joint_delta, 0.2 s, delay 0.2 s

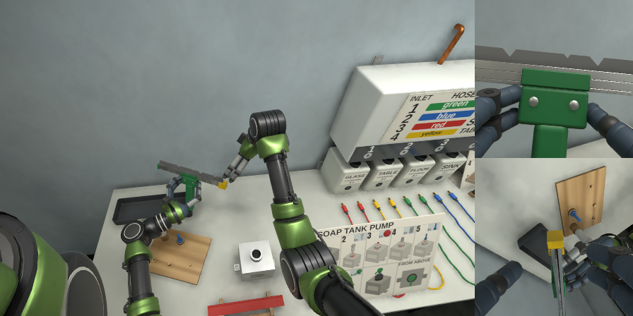R joints -30 38 89 3 -97 -132, 573 150 1109, -27 44 -85, -94 8 34, 58, tips 0 -38 145, 12 37 147, -12 37 147. L joints 35 -12 100 94 -80 -6, 546 308 1025, 99 -8 9, -8 -100 0, 53, tips 0 35 145, 12 -36 146, -12 -36 146. Torso joints 683. Base. Camera 111 21 1689, 66 16 -73, 24 -97 0

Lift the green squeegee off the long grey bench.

R487483502490520513489t500505500i500495500m500495500 L501500502499500503485t500465486i500529492m500529492 B500500500
